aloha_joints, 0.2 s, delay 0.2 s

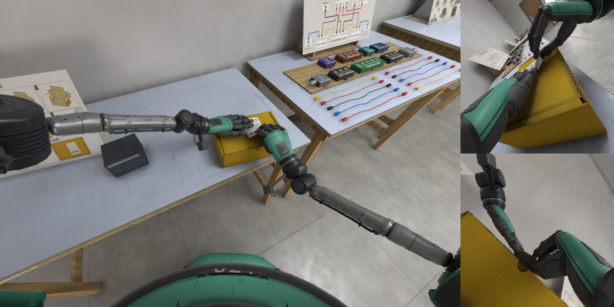R joints 21 45 -55 98 -112 -33 142, 534 -91 884, 84 35 -41, 29 34 89, 0, tips 15 41 124, 21 53 125, 4 49 124, -12 46 121, -28 50 109. L joints 83 32 -113 78 -38 11 116, 557 14 816, 15 -26 -95, -45 84 -30, 33, tips 56 -104 75, 27 -146 94, 5 -157 98, -19 -146 93, -40 -122 86. Torso joints 281. Base. Head 1 48. Camera 114 2 1326, 60 2 -80, 2 -100 0
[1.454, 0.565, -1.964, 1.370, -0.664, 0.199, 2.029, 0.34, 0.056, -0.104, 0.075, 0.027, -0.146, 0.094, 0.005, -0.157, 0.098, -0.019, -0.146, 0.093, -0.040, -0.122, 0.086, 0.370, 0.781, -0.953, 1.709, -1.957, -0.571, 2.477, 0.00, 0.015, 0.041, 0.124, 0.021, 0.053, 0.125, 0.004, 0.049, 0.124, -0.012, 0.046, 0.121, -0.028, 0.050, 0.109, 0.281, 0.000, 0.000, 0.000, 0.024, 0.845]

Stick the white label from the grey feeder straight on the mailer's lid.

[1.477, 0.527, -2.020, 1.338, -0.662, 0.207, 2.068, 0.18, 0.055, -0.104, 0.074, 0.027, -0.140, 0.099, 0.004, -0.147, 0.108, -0.017, -0.145, 0.097, -0.040, -0.123, 0.085, 0.371, 0.782, -0.953, 1.710, -1.956, -0.570, 2.479, 0.00, 0.014, 0.053, 0.120, 0.020, 0.047, 0.123, 0.004, 0.044, 0.122, -0.012, 0.046, 0.121, -0.028, 0.050, 0.109, 0.280, 0.000, 0.000, 0.000, 0.024, 0.845]
